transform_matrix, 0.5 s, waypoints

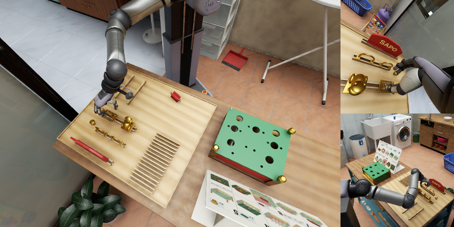R 282 -631 134, 1 1 -100, -1 -100 -1, 40, tips 12 13 104, 20 66 106, 5 65 105, -9 34 55. Base. Camera 725 -581 748, -43 23 -88, 51 86 -3
matrix: 1.000 -0.008 0.009 0.282 -0.008 -1.000 0.009 -0.631 0.009 -0.009 -1.000 0.134; gripper: 0.040; thumb: 0.012 0.013 0.104; index: 0.020 0.066 0.106; middle: 0.005 0.065 0.105; ring: -0.009 0.034 0.055
base: 0.000 0.000 0.000

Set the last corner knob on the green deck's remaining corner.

matrix: 0.967 -0.256 0.010 0.217 -0.256 -0.967 0.003 -0.724 0.009 -0.005 -1.000 0.099; index: 0.020 0.066 0.105; middle: 0.005 0.066 0.105
